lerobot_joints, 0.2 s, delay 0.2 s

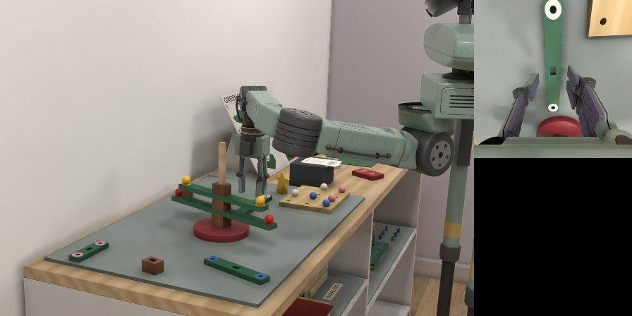R joints -37 101 84 113 78 92 36, 647 -158 70, 0 1 -100, -92 39 0, 45. Torso joints 609. Base. Camera 542 1618 585, 8 -97 -24, -100 -9 2
{"j1.pos": -36.6, "j2.pos": 100.5, "j3.pos": 83.6, "j4.pos": 112.6, "j5.pos": 77.9, "j6.pos": 92.2, "j7.pos": 36.0, "grip.pos": 38, "t1.pos": 609.2, "forward.pos": 0.0, "left.pos": 0.0, "turn_left.pos": 0.0}

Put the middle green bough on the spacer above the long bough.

{"j1.pos": -36.8, "j2.pos": 100.0, "j3.pos": 84.1, "j4.pos": 112.9, "j5.pos": 78.6, "j6.pos": 91.6, "j7.pos": 36.0, "grip.pos": 38, "t1.pos": 609.2, "forward.pos": -0.1, "left.pos": 0.2, "turn_left.pos": 0.0}
